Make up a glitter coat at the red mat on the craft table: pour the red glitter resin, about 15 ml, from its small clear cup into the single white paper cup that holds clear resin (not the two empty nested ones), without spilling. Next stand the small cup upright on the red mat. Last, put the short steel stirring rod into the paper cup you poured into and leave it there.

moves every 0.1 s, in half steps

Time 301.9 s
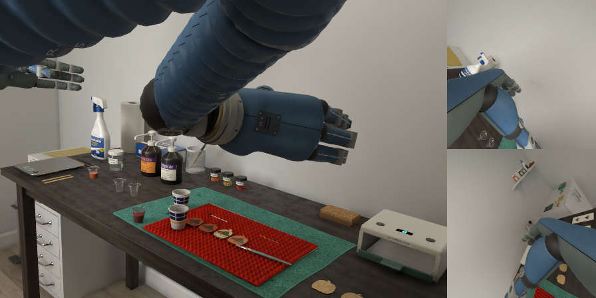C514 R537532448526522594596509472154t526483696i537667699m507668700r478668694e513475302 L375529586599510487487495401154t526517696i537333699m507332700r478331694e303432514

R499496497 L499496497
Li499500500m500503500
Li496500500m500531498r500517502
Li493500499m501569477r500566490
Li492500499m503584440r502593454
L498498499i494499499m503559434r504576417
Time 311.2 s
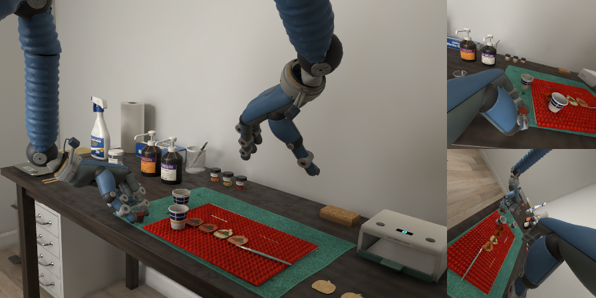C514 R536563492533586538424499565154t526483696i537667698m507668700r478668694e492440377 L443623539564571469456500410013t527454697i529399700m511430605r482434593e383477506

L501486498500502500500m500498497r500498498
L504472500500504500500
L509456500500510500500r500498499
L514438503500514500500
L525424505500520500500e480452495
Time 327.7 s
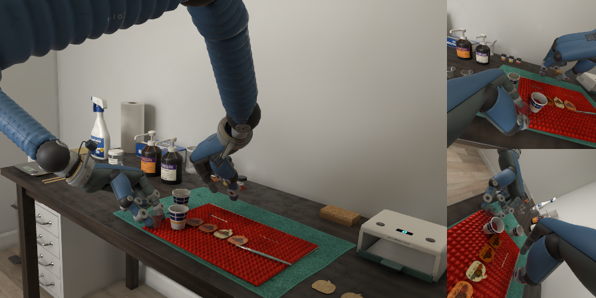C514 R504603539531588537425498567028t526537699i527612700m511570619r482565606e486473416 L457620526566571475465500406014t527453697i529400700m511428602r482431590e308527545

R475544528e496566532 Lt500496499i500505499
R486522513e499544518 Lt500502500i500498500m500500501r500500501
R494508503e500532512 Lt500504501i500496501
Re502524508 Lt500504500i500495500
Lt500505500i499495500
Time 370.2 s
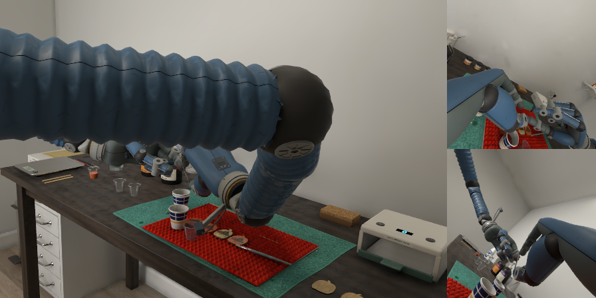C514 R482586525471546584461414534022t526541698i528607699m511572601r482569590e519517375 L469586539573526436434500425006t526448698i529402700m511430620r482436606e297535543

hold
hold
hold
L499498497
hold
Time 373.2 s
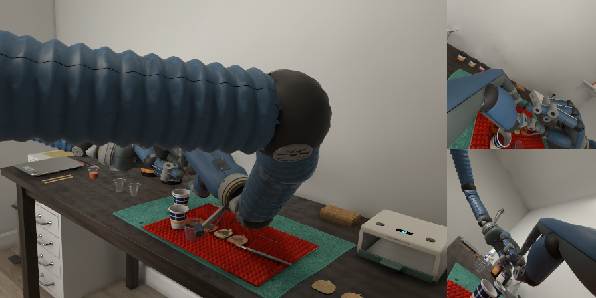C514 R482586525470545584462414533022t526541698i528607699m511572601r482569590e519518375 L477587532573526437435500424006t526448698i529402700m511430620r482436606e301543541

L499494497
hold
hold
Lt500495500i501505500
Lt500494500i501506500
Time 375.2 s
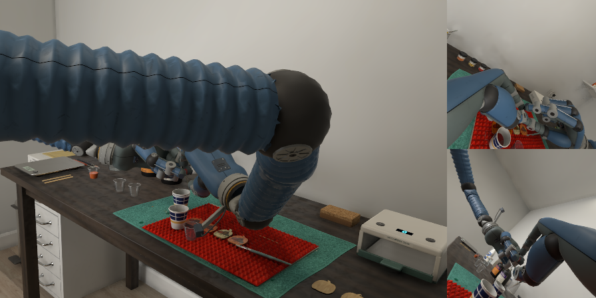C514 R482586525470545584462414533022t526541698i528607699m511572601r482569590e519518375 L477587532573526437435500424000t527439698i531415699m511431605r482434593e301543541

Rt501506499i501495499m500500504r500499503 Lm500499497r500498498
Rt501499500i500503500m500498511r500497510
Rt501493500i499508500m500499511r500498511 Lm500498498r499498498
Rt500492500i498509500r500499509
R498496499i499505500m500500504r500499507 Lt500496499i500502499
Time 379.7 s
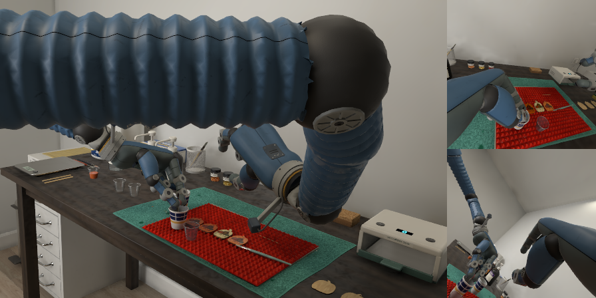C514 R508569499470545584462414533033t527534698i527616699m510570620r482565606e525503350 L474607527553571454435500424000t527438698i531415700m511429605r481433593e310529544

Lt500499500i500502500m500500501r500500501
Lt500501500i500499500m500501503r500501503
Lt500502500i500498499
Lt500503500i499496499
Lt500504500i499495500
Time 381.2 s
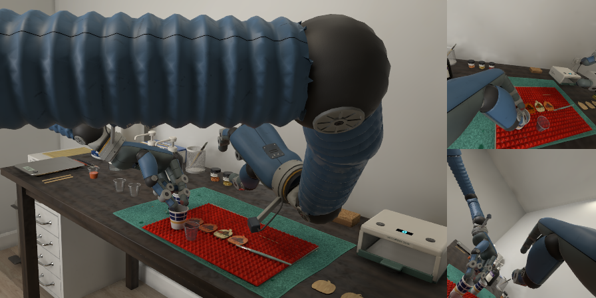C514 R508569499470545584462414533033t527534698i527616699m510570620r482565606e525503350 L474607527553571454435500424000t526444698i529406700m511430619r481435606e310529544

L487446507t500502500e494462506
L477426508503500504500t500504500i499497500r501500501e491436509
L459414512509502509500t500506500i499494500e485408510
L441408520514502517500t500503500i499496500e479386509
L423408523519502524500t500509500i499490500e468374505
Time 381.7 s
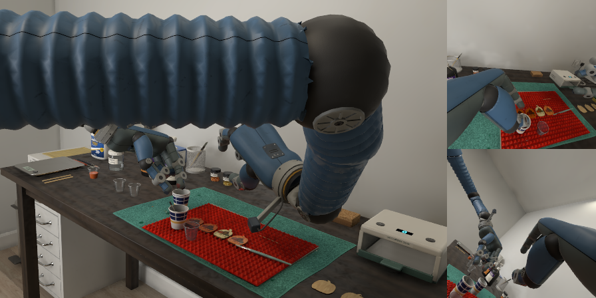C514 R508569499469545584462414533033t527534698i527616699m510570620r482565606e525504350 L469594530552574457435501424009t526450698i529401700m511430619r482435607e305518546

L410408525521502528500t500503500i500497500
L406410525524502532500t500510500i499490500
L408416524524504532500t500502500i499498500
L425432520519504527500t500510500i498490500
L444448514513504521500t500510500i498490500
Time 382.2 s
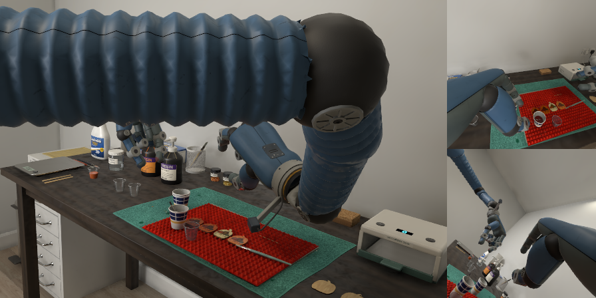C514 R508569499469545584462414533033t527534698i527616699m510570620r482565606e525503351 L452579535539587469436502423021t526458698i528392700m511430619r482435607e296496545

L466470508
hold
hold
hold
hold
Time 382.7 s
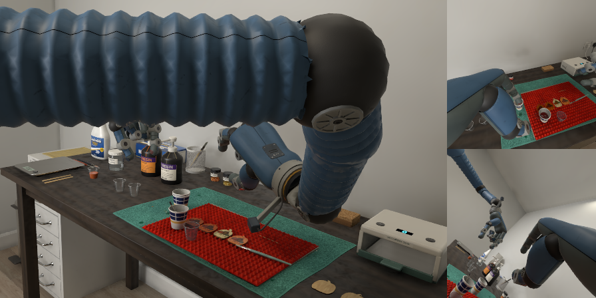C514 R508569499470545584462414533033t527534698i527616699m510570620r482565606e525503351 L447575537532590472435500424036t526468698i526382700m511430619r482435607e294491544

hold
hold
hold
hold
hold
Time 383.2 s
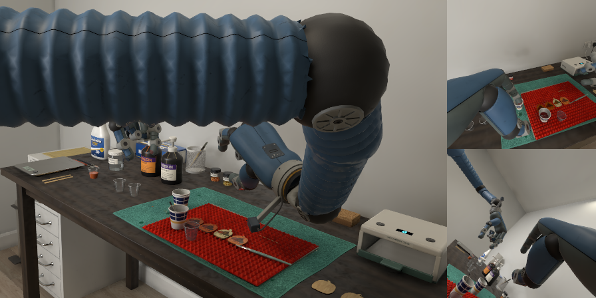C514 R508569499470545584462414533033t527534698i527616699m510570620r482565606e525503351 L447575537532591472435500424036t526468698i526382700m511430619r482435607e294491544

hold
hold
hold
hold
hold
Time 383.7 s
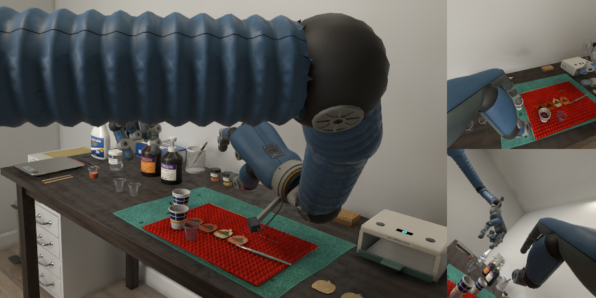C514 R508569499470545584462414533033t527534698i527616699m510570620r482565606e525503351 L447575537532591472434500424036t526468698i526382700m511430619r482435607e294491544

hold
hold
hold
hold
hold
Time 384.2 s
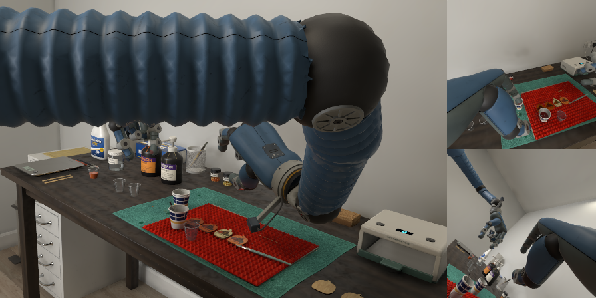C514 R508569499470545584462414533033t527534698i527616699m510570620r482565606e525503351 L447575537532591472434500424036t526468698i526382700m511430619r482435607e294491544

hold
hold
hold
hold
hold
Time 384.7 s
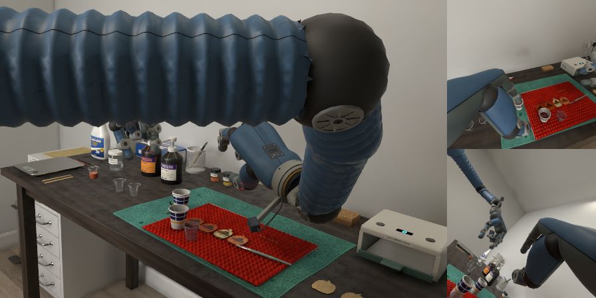C514 R508569499470545584462414533033t527534698i527616699m510570620r482565606e525503351 L447575537532591472434500424036t526468698i526382700m511430619r482435607e294491544

done
